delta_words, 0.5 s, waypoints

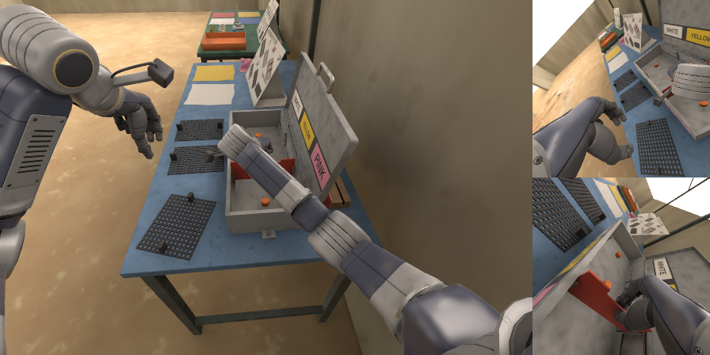R -13 518 571, 34 94 10, -2 -9 100, 0, tips 13 38 124, 22 51 126, 6 53 125, -10 43 55, -22 42 51. L -233 293 388, 0 100 0, 14 0 -99, 40, tips 15 -19 125, 24 -74 126, 6 -74 125, -10 -40 66, -21 -39 60. Base. Head -8 45. Camera 616, 0 71 70, 100 0 0

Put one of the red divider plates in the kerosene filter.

R down 29 away 1t504521492i498486494m500492496r500499500l500500500 L right 0 tipaway 0 open 1t500501500l500500500 B500500500 E501500
